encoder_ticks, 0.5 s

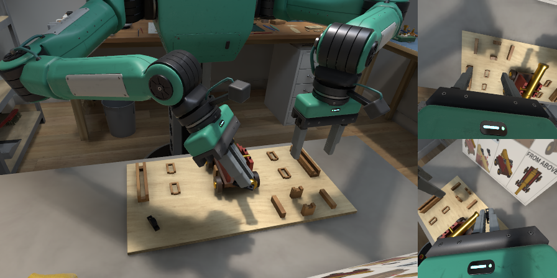R joints 71 37 -66 90 -103 63 -4, 726 -109 131, 39 50 -77, 79 -62 0, 9. L joints 93 19 -92 75 -87 90 53, 682 64 128, 0 0 -100, -6 -100 0, 68. Torso joints 520. Base. Camera 1054 -293 462, -78 27 -57, 30 95 5
2856,2464,1302,3077,872,2761,2008,9,3103,2261,1007,2899,1053,3074,2648,68,520,0,0,2048

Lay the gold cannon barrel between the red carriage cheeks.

2865,2455,1274,3215,641,2841,2425,0,3101,2267,1005,2895,1051,3074,2638,68,520,0,0,2048
